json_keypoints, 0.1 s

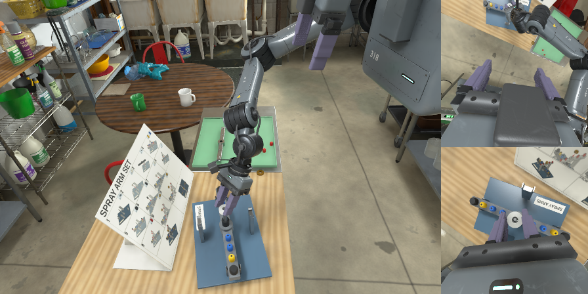R 517 28 1005, 43 26 -86, 51 -86 -1, 32. L 306 25 1454, 15 -13 -98, 1 -99 13, 94. Base. Camera 538 587 1687, -4 -78 -63, -99 12 -8
{"right": {"points": [465.7, -3.4, 1108.2, 504.3, 50.4, 1004.8, 530.5, 5.8, 1004.3]}, "left": {"points": [287.3, 40.0, 1571.5, 306.5, -31.7, 1461.4, 304.9, 81.3, 1446.5]}, "base": [0.0, 0.0, 0.000]}

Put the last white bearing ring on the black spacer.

{"right": {"points": [465.7, -3.5, 1094.4, 505.3, 48.7, 991.1, 529.6, 7.5, 990.6]}, "left": {"points": [287.3, 40.0, 1571.5, 306.5, -31.8, 1461.4, 304.9, 81.2, 1446.5]}, "base": [0.0, -0.1, 0.000]}
